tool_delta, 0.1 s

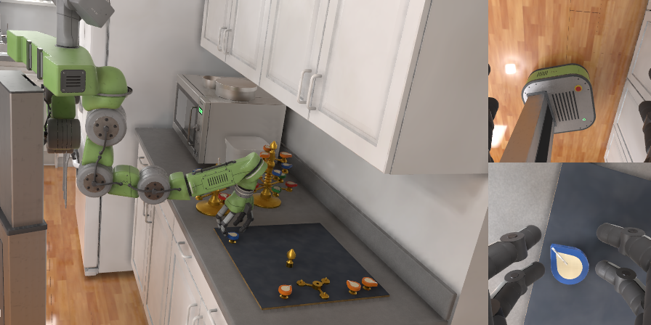R 66 839 1638, -15 97 21, 81 0 59, 45, tips 18 -31 146, 18 31 147, -18 32 147, -18 -31 147. L -680 858 2136, 0 100 0, 92 0 39, 126, tips 18 74 147, 18 -74 147, -18 -74 147, -18 74 147. Base. Camera 893, 4 35 94, 99 -13 0

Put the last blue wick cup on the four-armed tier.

R497500512500500500501t500500500i500500500m500500500r500500500 L500500500500500500500
